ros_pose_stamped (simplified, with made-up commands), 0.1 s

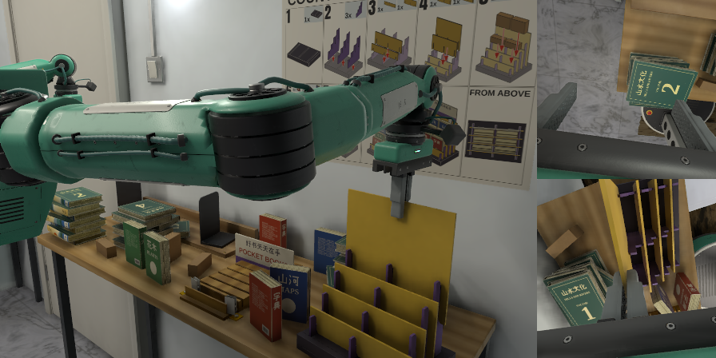R 536 -609 1049, 0 1 -100, -100 8 0, 3. L 442 490 1096, 1 0 -100, 0 -100 0, 110. Base. Camera -147 -945 1283, 70 67 -24, 69 -73 -1
right_pose: {position: {x: 0.5360, y: -0.6091, z: 1.0492}, orientation: {x: -0.679, y: 0.734, z: 0.004, w: 0.003}}
right_gripper: {position: 0.0026}
left_pose: {position: {x: 0.4420, y: 0.4902, z: 1.0961}, orientation: {x: 1.000, y: 0.000, z: 0.005, w: 0.001}}
left_gripper: {position: 0.1100}
base: {forward: 0.0000, left: 0.0000, turn_left: 0.000}

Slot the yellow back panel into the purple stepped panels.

right_pose: {position: {x: 0.5357, y: -0.6089, z: 1.0456}, orientation: {x: -0.679, y: 0.734, z: 0.006, w: 0.004}}
right_gripper: {position: 0.0003}
left_pose: {position: {x: 0.4422, y: 0.4902, z: 1.0961}, orientation: {x: 1.000, y: 0.000, z: 0.005, w: 0.000}}
base: {forward: 0.0001, left: -0.0001, turn_left: 0.000}
